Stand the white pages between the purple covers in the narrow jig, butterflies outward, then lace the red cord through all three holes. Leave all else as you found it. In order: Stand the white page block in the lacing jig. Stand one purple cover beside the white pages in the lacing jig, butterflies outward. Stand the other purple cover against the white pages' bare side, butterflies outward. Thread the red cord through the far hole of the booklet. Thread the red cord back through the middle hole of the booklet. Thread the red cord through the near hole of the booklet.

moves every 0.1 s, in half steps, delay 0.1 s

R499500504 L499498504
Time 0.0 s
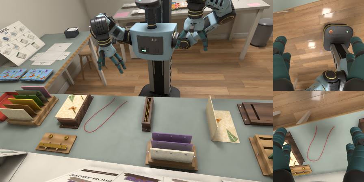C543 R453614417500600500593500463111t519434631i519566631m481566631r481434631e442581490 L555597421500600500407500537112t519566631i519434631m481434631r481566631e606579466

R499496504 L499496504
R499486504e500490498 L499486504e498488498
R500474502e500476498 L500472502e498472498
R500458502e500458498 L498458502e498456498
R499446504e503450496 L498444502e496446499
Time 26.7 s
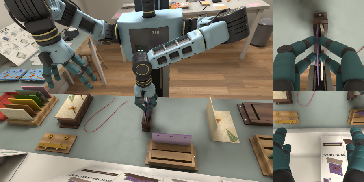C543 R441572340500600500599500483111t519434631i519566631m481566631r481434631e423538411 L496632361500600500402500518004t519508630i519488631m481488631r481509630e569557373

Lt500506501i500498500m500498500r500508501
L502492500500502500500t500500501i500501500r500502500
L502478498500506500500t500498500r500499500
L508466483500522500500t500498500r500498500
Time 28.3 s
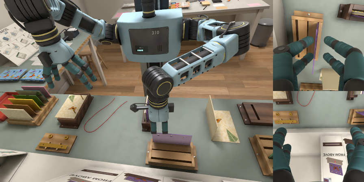C543 R441572340500600500599500483111t519434631i519566631m481566631r481434631e422538412 L507627329499600501509499600018t519517631i519483631m481483631r481517631e572567370

L502548500
L502534502
L502518502
hold
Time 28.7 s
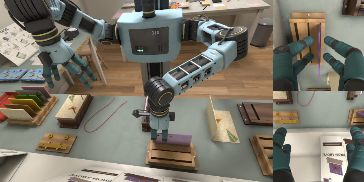C543 R441572340500600500599500483111t519434631i519566631m481566631r481434631e423538412 L507634327500600500516500599018t519517631i519483631m481483631r481517631e572571369

hold
L500500502
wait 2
L503498505
L505496507
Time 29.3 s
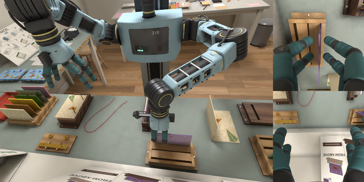C543 R441572340500600500599500483111t519434631i519566631m481566631r481434631e423538412 L507636327500600500516500599018t519517631i519483631m481483631r481517631e572572369

L505496507
hold
hold
hold
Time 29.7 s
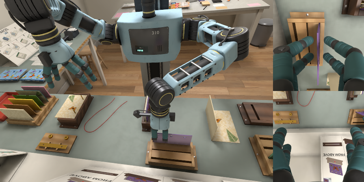C543 R441572340500600500599500483111t519434631i519566631m481566631r481434631e423538412 L508635328500600500516500599018t519517631i519483631m481483631r481517631e572571369

Lt500495500i500504500m500504500r500496500
hold
Lt500495500i500504500m500504500r500496500
Lt500495500i500504500m500504500r500496500
Lt500495500i500504500m500504500r500496500
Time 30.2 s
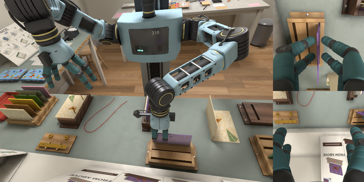C543 R441572340500600500599500483111t519434631i519566631m481566631r481434631e423538412 L508635328500600500516500599009t519512631i519487631m481486631r481514631e572571369

Lt500495500i500504500m500504500r500496500
Lt500495500i500504500m500504500r500496500
Lt500496500i500504500m500504500r500496500
L502490502t500500499i500499500m500504500r500496500
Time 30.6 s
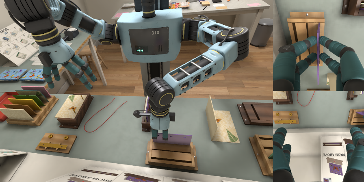C543 R441572340500600500599500483111t519434631i519566631m481566631r481434631e423538412 L508635328500600500516500599000t519507632i519491631m481491631r481509631e572571369

L502474502t500500499i500499500m500499500r500496500
L502444502t500487494i500517492m500516492r500485493
L502408502t500476486i500533478m500532478r500470479
L499380506498496500500t500470479i500542465m500542465r500461465
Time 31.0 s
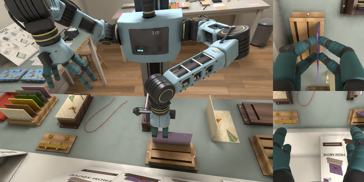C543 R441572340500600500599500483111t519434631i519566631m481566631r481434631e423538412 L508630328500600500516500599000t519505630i519491631m481492631r481506631e573570369

L496364511498488500500t500472480m500540466r500462466
L488372528500468500500r500463467
L475392550500440500500e484442519
L464424572500412500500e486446519
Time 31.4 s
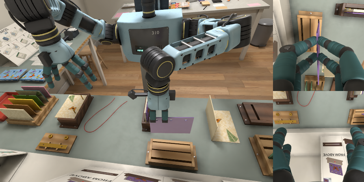C543 R441572340500600500599500483111t519434631i519566631m481566631r481434631e423538412 L507609330499600499506501600000t519504630i519492631m481493630r481505630e572562371

L457456589500392500500e486452519
L453482596502380500500e486460518
L451494598502374500500
L450500600502374500500
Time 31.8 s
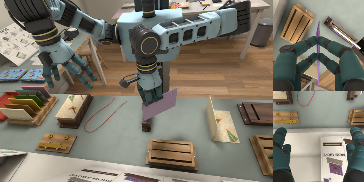C543 R441572340500600500599500483111t519434631i519566631m481566631r481434631e422538412 L500602344500600499449501586000t519504630i519492631m481493630r481505630e570553375

L450500600502374500500
L457502589502388500500
L467502571502410500500e475468519
L480516547500438500500e483480513
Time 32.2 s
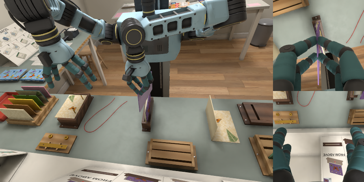C543 R441572340500600500599500483111t519434631i519566631m481566631r481434631e422538412 L492602359500600499407501536000t519504630i519492631m481493630r481505630e567547378

L492538527
L501566513
L505594503
L508600502
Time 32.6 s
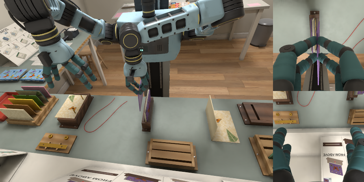C543 R441572340500600500599500483111t519434631i519566631m481566631r481434631e422538411 L490609363501600499401501516000t519504630i519492631m481493630r481505630e564545379

L508586502
L506556501500500502500
L504530503
hold
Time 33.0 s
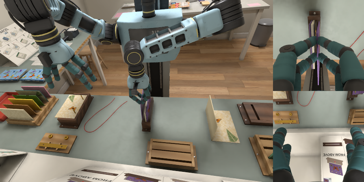C543 R441572340500600500599500483111t519434631i519566631m481566631r481434631e422538412 L491622363500600499401501516000t519504630i519492631m481493630r481505630e564550376

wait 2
L502498500
L502498500500500498500
L505502497502502492500
L505506495505504487500
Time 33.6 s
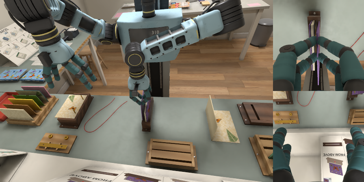C543 R441572340500600500599500483111t519434631i519566631m481566631r481434631e422538412 L491623363500600499401500516000t519504630i519492631m481493630r481505630e565551375

L505508495505504485500i500541464r500464468
L505508497502502488500
L504508501
L504510501
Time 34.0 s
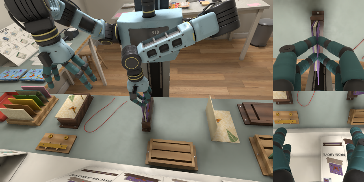C543 R441572340500600500599500483111t519434631i519566631m481566631r481434631e422538412 L492625362508600502402507518000t519504630i519492631m481493630r481505630e561552375

L502506500
L500504498
L500502500498500500500
L502500502496500501500
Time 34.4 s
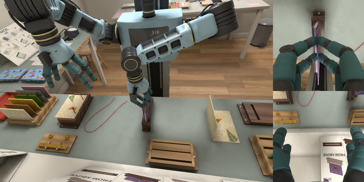C543 R441572340500600500599500483111t519434631i519566631m481566631r481434631e422538412 L492626362509600501402508518000t519504630i519492630m481493630r481505630e560553375

L501500506497500505500
L499498506498500508500
L501500504500500508500
L504504503500500508500
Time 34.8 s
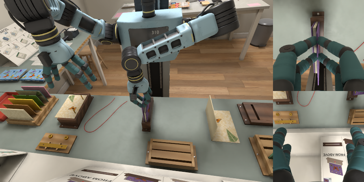C543 R441572340500600500599500483111t519434631i519566631m481566631r481434631e422538412 L492626362507600500402507517000t519504630i519492630m481493630r481505630e561552375

L504510501
L504516501
L506520501e500504498
L506522501
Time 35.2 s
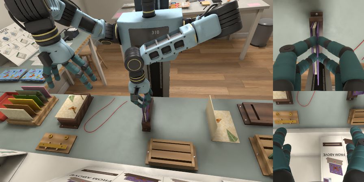C543 R441572340500600500599500483111t519434631i519566631m481566631r481434631e422538412 L492627362503600500402503518000t519504630i519492630m481493630r481504630e563553374

L504520501
L504518503
L502512502
hold
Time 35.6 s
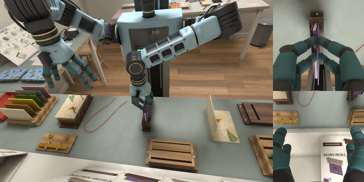C543 R441572340500600500599500483111t519434631i519566631m481566631r481434631e422538412 L492631362503600501402503517000t519504630i519492630m481493630r481505630e563554374

hold
Lt500479486i500534475m500532477r500471478
Lt500492496i500513494m500512494r500489494
Lt500501500i500499500m500499500r500501500
Lt500503500i500497500m500497500r500503500
Lt500504500i500495500m500495500r500504500
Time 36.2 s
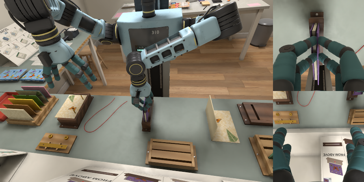C543 R441572340500600500599500483111t519434631i519566631m481566631r481434631e422538412 L492632362503600500402503517000t519505630i519491631m481492631r481506630e563554374

Lt500510500i500491500m500492500r500509500
Lt500510500i500490500m500491500
Lt500506501i500490501
L504496501i500495501m500497501
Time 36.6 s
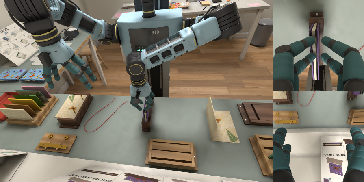C543 R441572340500600500599500483111t519434631i519566631m481566631r481434631e422538412 L492632362503600500402503517013t519514630i519485630m481486630r481513630e563554374

L504484501i500500501r500501501
L502470502500500502500i500503500m500502500
L502452502499500504500
L502442502i500502500
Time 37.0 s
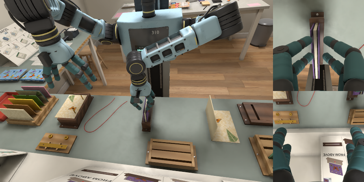C543 R441572340500600500599500483111t519434631i519566631m481566631r481434631e422538412 L493630362503600500402503517018t519516631i519482631m481483631r481516631e564553374

L502442502499500504500m500501500
L502452502499500504500i500501500
L502470502
hold
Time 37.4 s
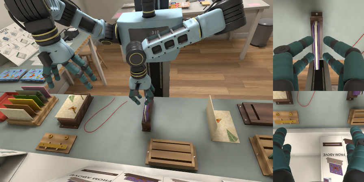C543 R441572340500600500599500483111t519434631i519566631m481566631r481434631e422538412 L493621362501600500402501517016t519516631i519483631m481484631r481516631e566550376

hold
hold
hold
hold
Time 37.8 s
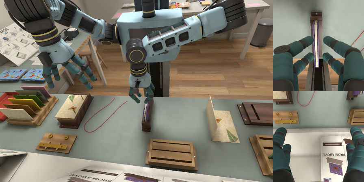C543 R441572340500600500599500483111t519434631i519566631m481566631r481434631e422538412 L493619362500600500402500517016t519516631i519484631m481484631r481516631e567550376

hold
hold
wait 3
B494501500
B481502500
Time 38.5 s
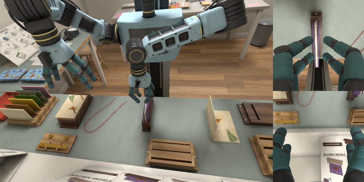C543 R441572340500600500599500483111t519434631i519566631m481566631r481434631e422538412 L493619362500600500402500517016t519516631i519484631m481484631r481516631e567550376

B466503501
B454504501
B445505501
B441506501
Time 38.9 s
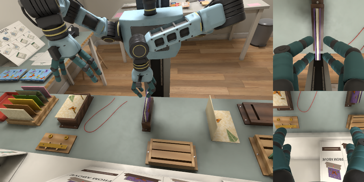C543 R445572352500600500599500484111t519434631i519566631m481566631r481434631e425538424 L496620374500600500402500517016t519516631i519484631m481484631r481516631e570549389

B443506502
B449505501
B459504501
B472502500
